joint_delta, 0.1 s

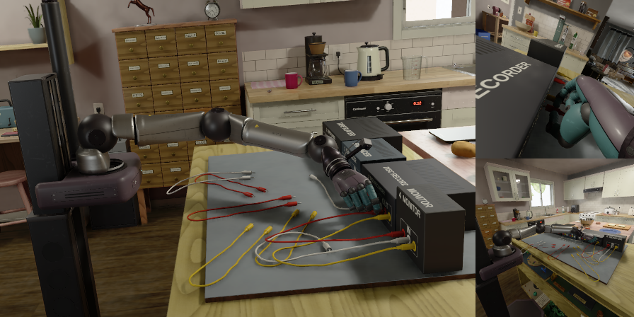R joints -8 92 -83 47 30 37 88, 767 -350 43, 36 -40 -85, -1 -91 42, 0, tips 18 35 106, 19 56 108, 6 45 63, -10 43 55, -22 41 50. Torso joints 707. Base. Camera 423 -1496 547, 2 96 -28, 100 -5 -8

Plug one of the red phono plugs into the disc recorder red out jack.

R512504493465496519513501t502519488i504480485m500500500r499500500l501499501 B500500500
